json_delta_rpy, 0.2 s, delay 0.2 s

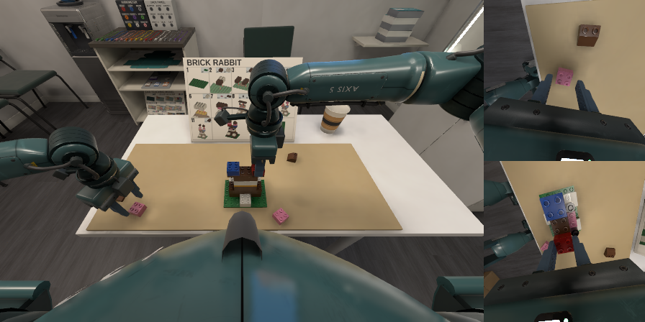R 386 -41 874, 0 0 -100, 100 1 0, 31. L 328 301 786, 0 0 -100, 96 -28 0, 46. Base. Head 0 49. Camera 106 0 1214, 66 0 -75, 0 -100 0

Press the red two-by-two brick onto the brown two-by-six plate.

{"right": {"position": {"x": 0.0, "y": -0.1, "z": 0.0}, "rotation": {"roll": 0.3, "pitch": -0.2, "yaw": 0.2}, "grip": 0.41}}
